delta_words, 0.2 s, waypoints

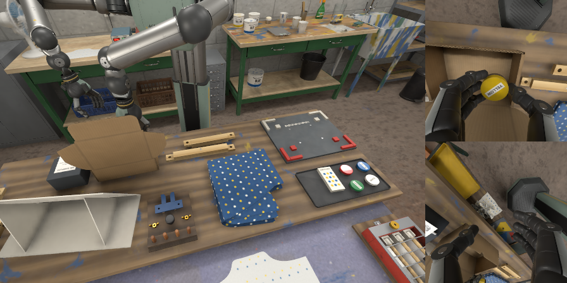R -573 570 791, 17 98 -5, 27 0 96, 62, tips 0 -41 145, 23 39 147, 0 39 147, -23 39 147. L -324 579 628, -1 100 -1, 97 1 25, 42, tips 0 28 145, 23 -23 145, 0 -31 147, -23 -23 145. Base. Camera 717, -1 71 71, 100 1 0

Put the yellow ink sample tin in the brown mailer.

R right 2 up 2 away 2 cw 1 close 1t500500500i500500500m500500500r500500500 L right 2 up 2 away 2 cw 1 close 14t500491497i500502500m500513498r500502500 B517471496
